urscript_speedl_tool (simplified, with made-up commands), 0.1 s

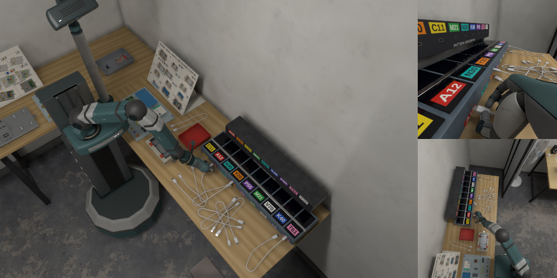R -37 1679 979, 47 79 39, 63 1 -77, 2, tips 18 34 106, 18 57 108, 7 45 63. Base. Camera 1703, -2 82 57, 100 3 0

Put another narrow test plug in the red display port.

speedl(in_tool([0.011, -0.002, 0.003, 0.00, 0.00, 0.00]), a=5)
rq_move(255)
set_thumb([0.004, 0.010, -0.003])
set_index([-0.002, -0.015, -0.003])
set_middle([0.000, 0.000, 0.000])
set_base([0.000, 0.000, 0.00])
